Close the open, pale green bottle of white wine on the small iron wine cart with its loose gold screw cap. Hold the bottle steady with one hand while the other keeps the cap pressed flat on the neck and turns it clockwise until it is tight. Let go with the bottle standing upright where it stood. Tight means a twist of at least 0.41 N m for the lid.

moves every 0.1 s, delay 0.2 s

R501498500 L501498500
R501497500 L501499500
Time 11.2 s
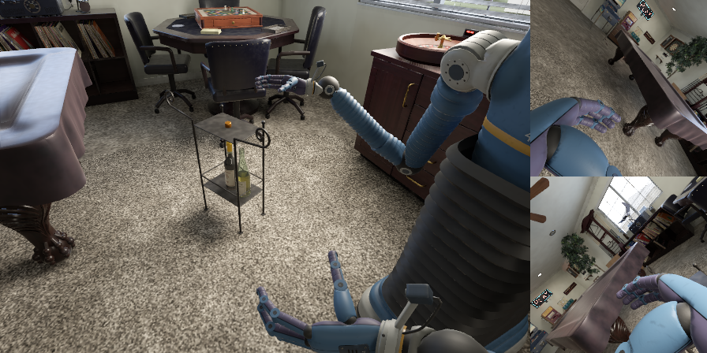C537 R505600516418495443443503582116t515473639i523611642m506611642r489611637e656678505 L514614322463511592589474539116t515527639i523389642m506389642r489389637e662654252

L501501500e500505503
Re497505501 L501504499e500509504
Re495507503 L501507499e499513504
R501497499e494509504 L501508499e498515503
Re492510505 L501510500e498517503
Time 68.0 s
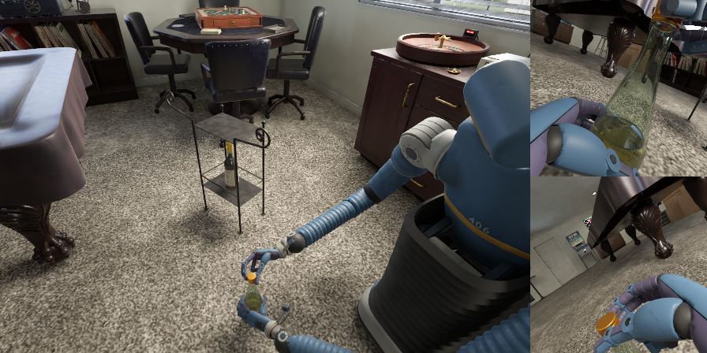C537 R489752413459521411409493541029t514522646i523566642m505566643r491534560e636730513 L491796417493541591599511502074t514499646i522411643m506409644r489405638e618734317

R502499497500518500500e536523426
R502500498500513500500
hold
hold
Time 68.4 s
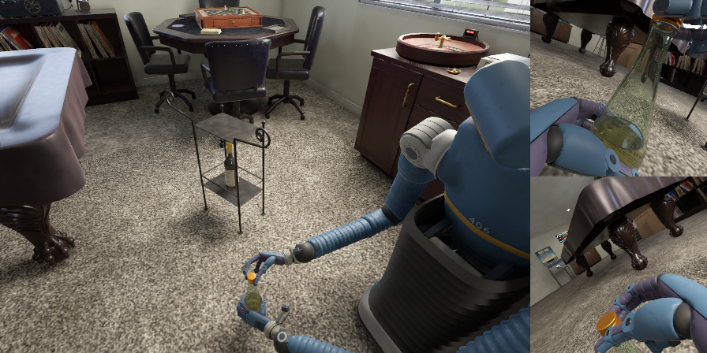C537 R489752413441521422420493559029t513523646i523566643m507566644r491535558e652741487 L491795417494541591599511501073t513499646i523411643m506409644r489405638e618734316

R499499501
Lt504464501r500507500
Re500501496
Re496499504
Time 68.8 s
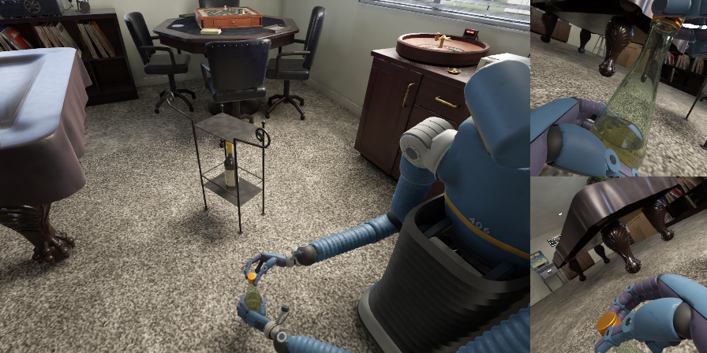C537 R489752413435521427424493565028t513523646i523566643m507566644r491536558e654742482 L491795417495541591599511500073t513499646i523411643m506409644r489405638e617734316

Rt506540494e494498510
R500499500e492497512
Re491497514
Re488495517
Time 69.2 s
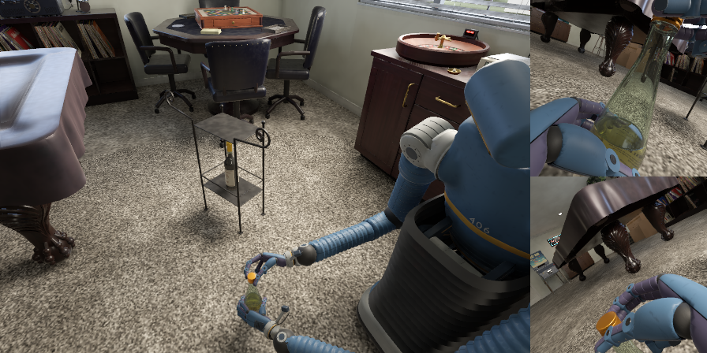C537 R489752413435521427424493565029t514523646i523566643m507566644r491536558e652741487 L491796417495541591599511500072t514497647i523411643m506409644r489405638e617733317

Re486494520
R500499500500504500500e492498508
R501499499500509500500e505506484
R501499498500512500500
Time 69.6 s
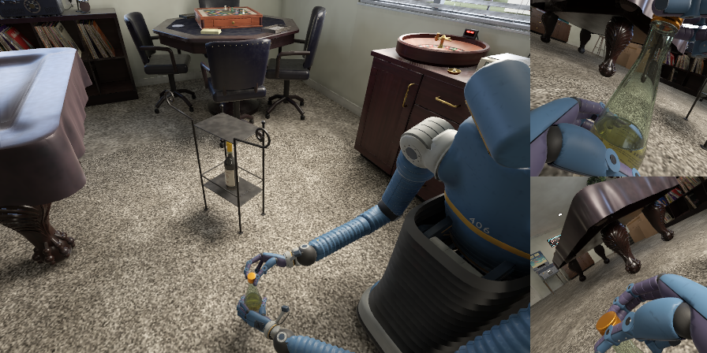C537 R489752413435521427424493565029t514523645i523567643m507566644r491536558e647738497 L491796417495541591599511500073t514498647i523411643m506409644r489405638e617733317

R501499498500514500500
R501499498500512500500
Rt507540495i497474490m498473485
hold
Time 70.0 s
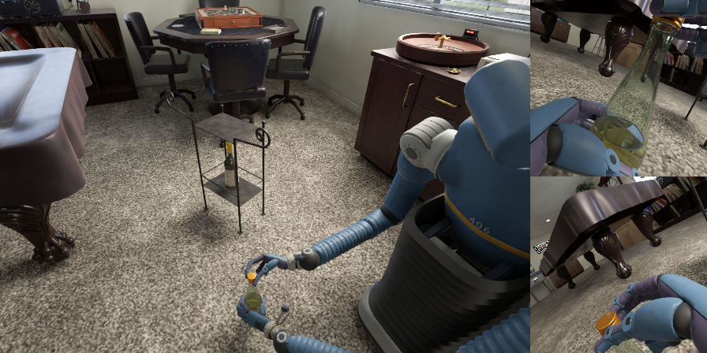C537 R489752413428521434431493572029t514523645i523567643m508566644r491536558e650740489 L491796417495541591599511500072t514497647i523411643m506409644r489405639e617733317

hold
R499497501t502519499i498487496m498485494 Lt502482502i499515499m499508499r500503500
Rt499499499i499500500m499500500 Lt499500500i500500501m500500501r500500501
R499497501t499499499i499501500m500501500 Lt499502499i500499500m500499500r500499500
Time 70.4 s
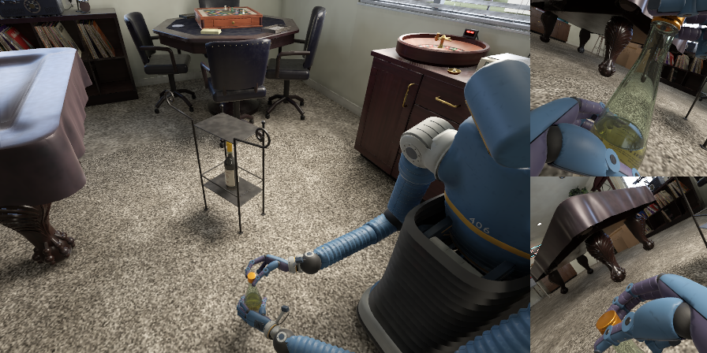C537 R489752413424521439436494577028t515524646i524567643m508567644r491536558e652742484 L491796417495541591599511500073t514498646i523411643m506409644r489405639e617733317

R501498501501503500500t500499500 Lt500502497
R511503505503507498500i500500499m500500499 L500498500t500500498m500500499r500499500
R521507509505510496500t500501500i500501499m500501499e522500487 L499498500t500497499i500501500m500499500r500499500e498499501
R524509510506511496500t500496500i500504499m500505499r500500501e520497496 L497498500t500501500i500497500m500496499r500495500e495497500
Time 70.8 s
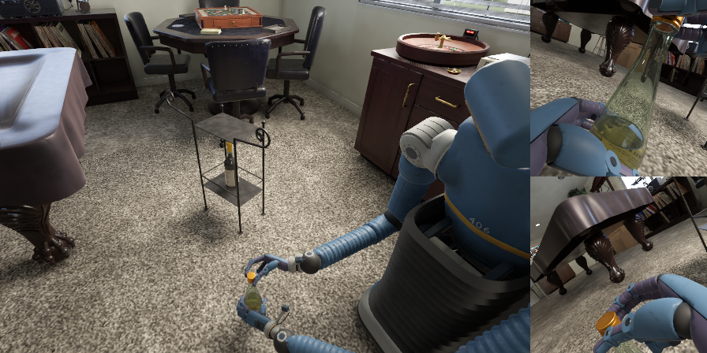C537 R489752413423521440438493578034t514520645i523569644m508569645r491536558e652742483 L491796417495541591599511501081t513503645i523407643m506407644r489403639e618734317

R521507509505510496500t500490499i500507499m499507499r500498506e511496504 L497497500t500511499i500491500m500490499r500490499e494497501
R513503506503507498500t500487499i500508500m499508499r500496508e504497504 L497498500t501517497i500486499m500488499r500488499
R505501502t500490499i500504500m499504499r500496508 L498498497t502517496m500490499
Rt501494499i500501500r500498506 L500496487t502510497i500495499m500496499r501497499
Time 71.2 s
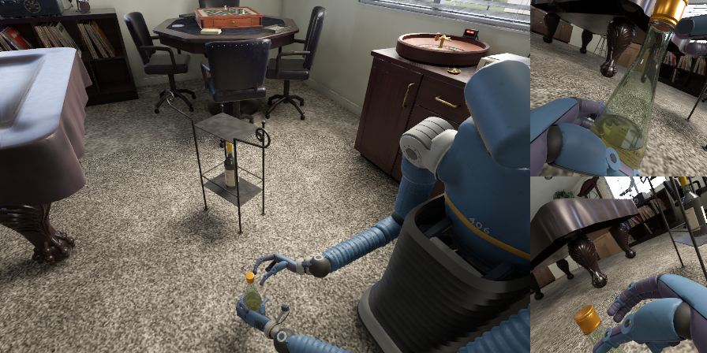C537 R497756418417530453449491585041t514517645i523573643m508573644r491535559e660741481 L491795417494541591599511502091t514509643i523403643m506402643r489398639e616733315

Rr500500505 L502495475t500503499r501501500
L502493469i500501500
L502492467r500502500e505497473
L503489464
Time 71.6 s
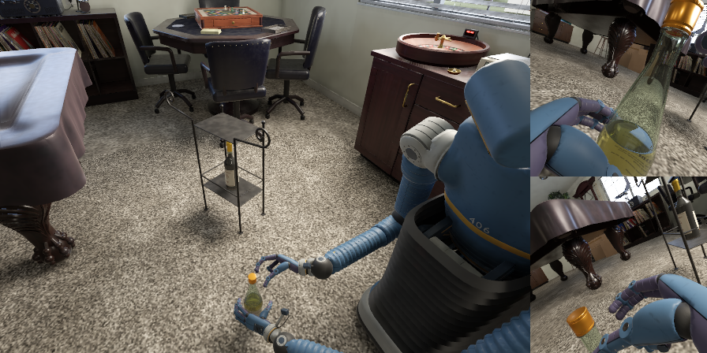C537 R498757419416531456451490587055t515507644i523577642m507577643r491531569e660740482 L491795412494541591599511502116t515525639i523393642m506393642r490390637e617733312

L504486460
L505482456
L505479452
L506479452
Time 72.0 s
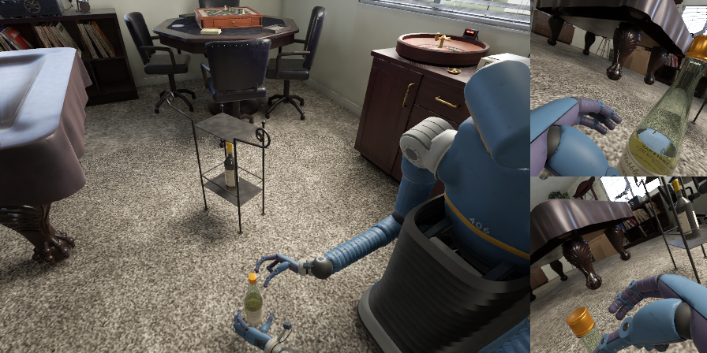C537 R498757419416531456451490587056t515506644i523577642m507577643r491532570e660741482 L491791397494541591599511502116t515524640i523393642m506393642r490392638e620731298

L506481456
L506484464
L504487473
L502492486
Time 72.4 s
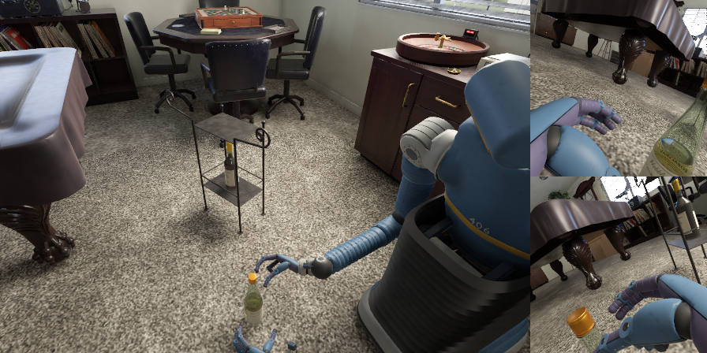C537 R498757419416531456451490587056t515506644i523577642m507577643r491532570e660741482 L493784379494541591599511502116t515524640i523393642m506393642r490392638e625727281

L501496495
hold
hold
hold
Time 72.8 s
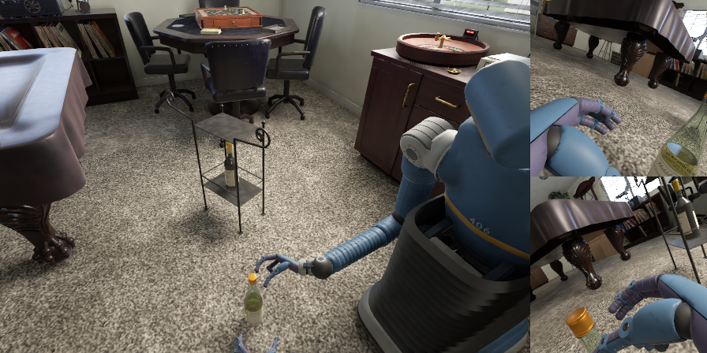C537 R498757419416531456451490587056t515506644i523577642m507577643r491532570e660741482 L495780370494541591599511502116t515524640i523393642m506393642r490392637e627725276

hold
L500499501
L501500501
hold
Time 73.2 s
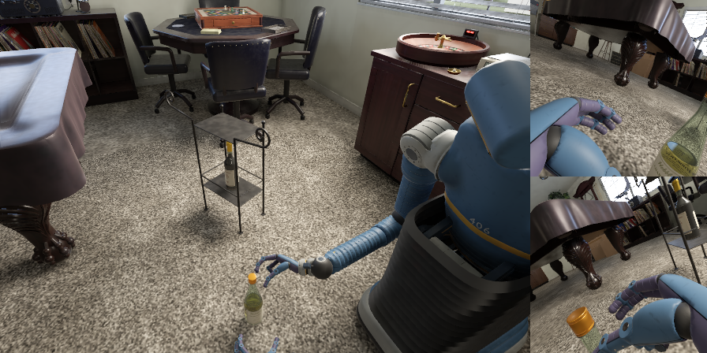C537 R498757419416531456451490587056t515506644i523577642m507577643r491532570e660741482 L495780370494541591599511502116t515524640i523393642m506393642r490392637e627725276

hold
hold
L500498500
Rt500496500i500505501m499501500r500499501
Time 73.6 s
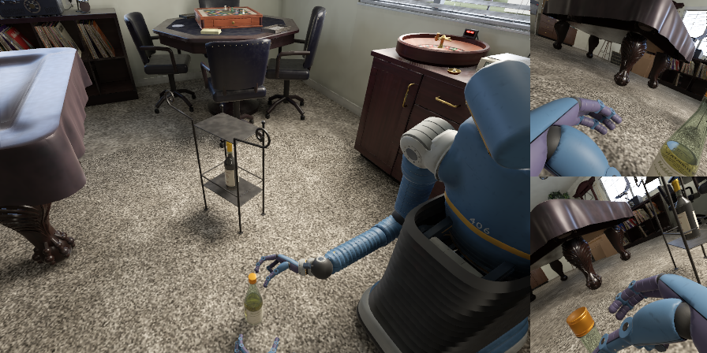C537 R498757419416531456451490587056t515506644i523577642m507577643r491532570e660741482 L495781370494541591599511502116t515524640i523393642m506393642r490392637e627726276

Rt500486500i500516502m499510501r500498515
Rt500474497i500527501m500522501r498516548
Rt500472495i499527499m500527500r497552563
Rt500479494i499518497m500524498r497580548
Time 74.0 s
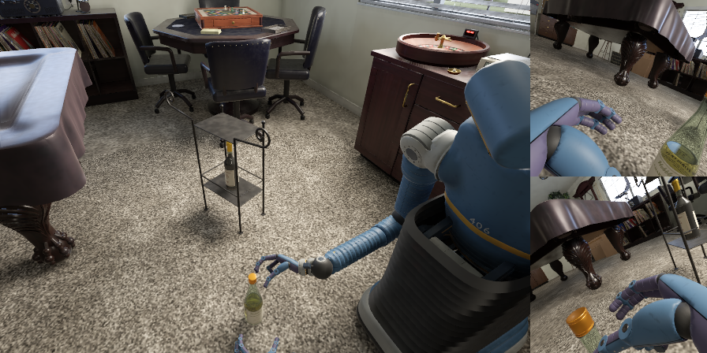C537 R498757419416531456451490587064t515502644i524583644m506580643r491530574e660741482 L495781370494541591599511502116t515524640i523393642m506393642r490392637e627726276

Ri500508498r500564519
hold
Rr501509498
hold
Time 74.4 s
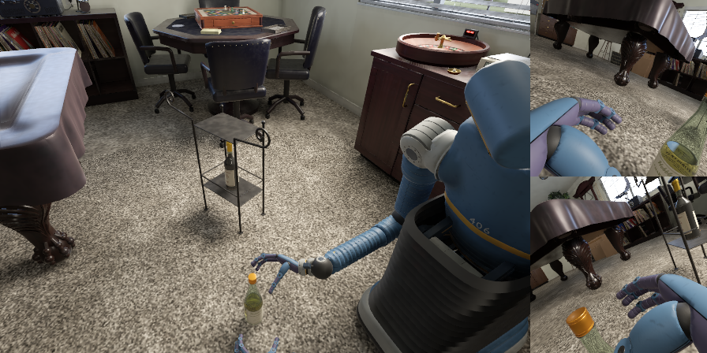C537 R498757419416531456451490587116t515474639i523610642m506610642r488603639e660741482 L495781370494541591599511502116t515524640i523393642m506393642r490392637e627726276

hold
hold
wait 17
R498510497501500498500t500505502i500495500m500495500r500495500e484499515
R495523494503499495500t500504502r500496500e476500518
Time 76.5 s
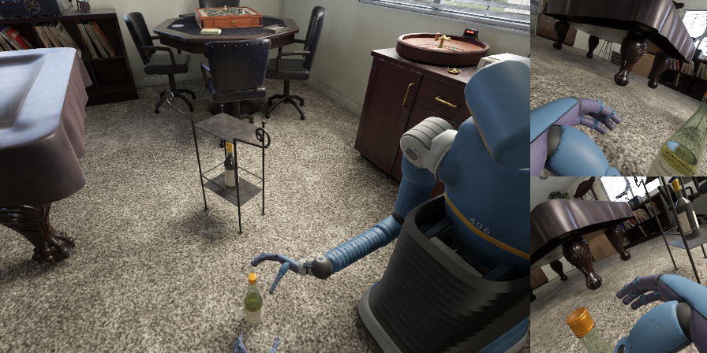C537 R498757419416531456451490587116t515473638i523611642m506611642r489611637e660741482 L495781370494541591599511502116t515524640i523393642m506393642r490392637e627726276

R493532492504499493500e478503506
R493537491505500493500e483505493
R492539490505500493500e484506489
R492539491505499493500t500503501i500497500m500498500r500497500e484506488
